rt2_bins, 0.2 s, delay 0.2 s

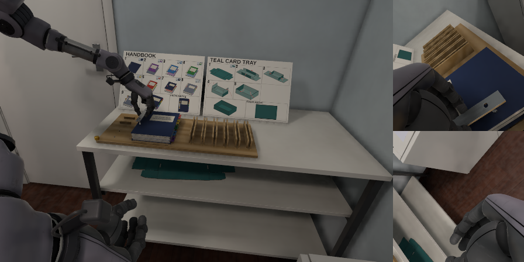R 273 -207 183, 37 90 -23, 26 -34 -91, 16, tips 15 31 124, 22 62 125, 5 62 125, -12 63 122, -31 63 109. L 303 415 84, 0 0 -100, -95 33 0, 15, tips 15 -31 125, 22 -60 126, 5 -61 125, -12 -41 60, -27 -38 55. Base. Camera 297 -485 491, 23 85 -48, 97 -23 5

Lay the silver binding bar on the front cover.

0 128 128 128 128 128 128 212 128 128 128 128 128 128 128 128 128 128 128 128 128 128 128 128 128 128 128 128 128 254 128 128 128 128 128 128 128 128 128 128 128 128 128 128 128 128 128 128
